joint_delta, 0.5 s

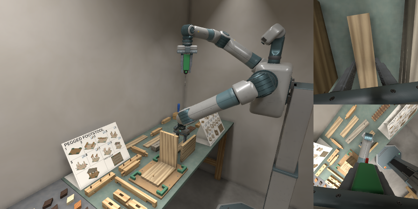R joints 125 -6 -96 67 -55 95 -51, 548 152 668, 0 -1 -100, -82 -57 1, 42. L joints 58 14 -94 70 63 -68 152, 604 58 18, 0 0 -100, 100 1 0, 55. Torso joints 929. Base. Camera -40 1270 823, 57 -76 -31, -80 -60 1

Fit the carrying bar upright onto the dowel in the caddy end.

R501500500500500500500490 L549534523604528456540490 B500500500
